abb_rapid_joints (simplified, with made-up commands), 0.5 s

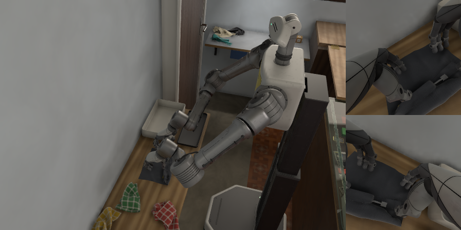R joints 44 18 -83 85 18 -62 96, 564 68 35, -18 21 -96, 98 0 -18, 56, tips 13 15 134, 25 87 135, 7 87 135, -11 88 131. L joints 46 50 -93 100 18 -47 98, 562 193 34, -18 -13 -98, -98 -1 18, 55, tips 13 -15 134, 25 -87 136, 7 -87 135, -11 -87 132. Torso joints 906. Base. Camera 178 1222 1371, 21 -72 -66, -96 -29 1
T_ROB_R: MoveAbsJ [44.3,18.0,-82.7,84.9,18.4,-61.8,96.4], v10, fine, tool0;
T_ROB_R: g_MoveTo 55.6;
T_ROB_R: Set_thumb [12.8,15.0,133.6];
T_ROB_R: Set_index [25.0,86.8,135.3];
T_ROB_R: Set_middle [6.8,86.7,135.2];
T_ROB_R: Set_ring [-11.4,87.6,131.1];
T_ROB_L: MoveAbsJ [45.6,49.8,-92.7,99.6,18.3,-46.6,97.7], v10, fine, tool0;
T_ROB_L: g_MoveTo 55.1;
T_ROB_L: Set_thumb [12.8,-15.5,134.2];
T_ROB_L: Set_index [24.9,-86.8,135.6];
T_ROB_L: Set_middle [6.6,-86.7,135.1];
T_ROB_L: Set_ring [-11.1,-86.8,131.7];
Set_torso [905.5];
Set_base [0.0,0.0,0.0];

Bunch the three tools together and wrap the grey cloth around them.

T_ROB_R: MoveAbsJ [46.6,16.8,-85.1,84.3,13.5,-67.6,96.8], v50, fine, tool0;
T_ROB_R: g_MoveTo 55.7;
T_ROB_R: Set_thumb [12.5,15.0,133.6];
T_ROB_R: Set_index [25.0,86.4,135.3];
T_ROB_R: Set_middle [6.8,86.9,134.9];
T_ROB_R: Set_ring [-11.5,87.7,131.1];
T_ROB_L: MoveAbsJ [45.6,51.8,-92.7,99.6,11.3,-48.5,98.6], v80, fine, tool0;
T_ROB_L: Set_thumb [12.4,-15.3,134.1];
T_ROB_L: Set_index [24.8,-87.0,135.6];
T_ROB_L: Set_middle [6.6,-87.0,135.0];
T_ROB_L: Set_ring [-11.0,-87.0,131.7];
